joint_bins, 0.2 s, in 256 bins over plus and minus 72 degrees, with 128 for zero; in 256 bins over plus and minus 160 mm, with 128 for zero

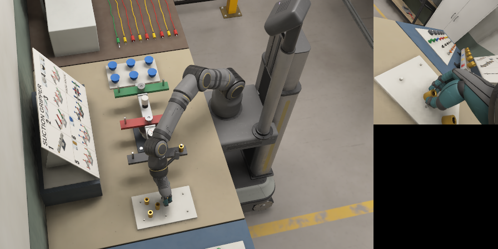R joints -22 41 30 69 11 49 -56, 418 429 852, 0 0 -100, -3 100 0, 13, tips 13 25 105, 20 50 106, 6 51 106. Torso joints 390. Base. Camera 602 1211 2491, -17 -54 -82, -97 23 5

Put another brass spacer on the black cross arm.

128 128 128 128 128 128 128 0 128 129 127 127 128 128 128 129 128 128 128 128 128
